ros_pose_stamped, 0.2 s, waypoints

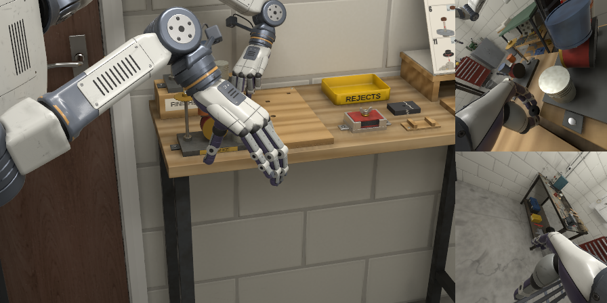R 621 -64 251, 0 0 -100, 100 0 0, 96, tips 15 -12 123, 21 106 124, 4 106 125, -13 107 122, -28 104 102. L 341 607 50, 0 0 -100, 10 99 0, 19, tips 15 -29 124, 24 -63 125, 6 -62 125, -10 -40 59, -21 -40 54. Base. Camera 985 -928 757, -37 81 -46, 91 40 -2
right_pose: {position: {x: 0.6213, y: -0.0642, z: 0.2507}, orientation: {x: -0.707, y: -0.707, z: 0.000, w: 0.000}}
right_gripper: {position: 0.0960}
right_thumb: {thumb_x: 0.0150, thumb_y: -0.0120, thumb_z: 0.1231}
right_index: {index_x: 0.0211, index_y: 0.1056, index_z: 0.1242}
right_middle: {middle_x: 0.0040, middle_y: 0.1063, middle_z: 0.1253}
right_ring: {ring_x: -0.0125, ring_y: 0.1067, ring_z: 0.1216}
right_little: {little_x: -0.0281, little_y: 0.1044, little_z: 0.1022}
left_pose: {position: {x: 0.3412, y: 0.6071, z: 0.0503}, orientation: {x: -0.051, y: -0.999, z: 0.000, w: 0.001}}
left_gripper: {position: 0.0186}
left_thumb: {thumb_x: 0.0152, thumb_y: -0.0289, thumb_z: 0.1244}
left_index: {index_x: 0.0237, index_y: -0.0628, index_z: 0.1249}
left_middle: {middle_x: 0.0064, middle_y: -0.0621, middle_z: 0.1254}
left_ring: {ring_x: -0.0097, ring_y: -0.0400, ring_z: 0.0592}
left_little: {little_x: -0.0213, little_y: -0.0397, little_z: 0.0535}
base: {forward: 0.0000, left: 0.0000, turn_left: 0.000}

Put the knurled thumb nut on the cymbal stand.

right_pose: {position: {x: 0.6218, y: -0.0645, z: 0.2504}, orientation: {x: -0.707, y: -0.707, z: 0.000, w: 0.000}}
right_thumb: {thumb_x: 0.0149, thumb_y: -0.0120, thumb_z: 0.1231}
left_pose: {position: {x: 0.3685, y: 0.5792, z: 0.0659}, orientation: {x: -0.051, y: -0.999, z: 0.000, w: 0.002}}
left_gripper: {position: 0.0039}
left_thumb: {thumb_x: 0.0161, thumb_y: -0.0409, thumb_z: 0.1215}
left_index: {index_x: 0.0228, index_y: -0.0574, index_z: 0.1236}
left_middle: {middle_x: 0.0061, middle_y: -0.0560, middle_z: 0.1227}
left_ring: {ring_x: -0.0098, ring_y: -0.0410, ring_z: 0.0568}
left_little: {little_x: -0.0213, little_y: -0.0407, little_z: 0.0520}
base: {forward: 0.0001, left: -0.0001, turn_left: 0.000}
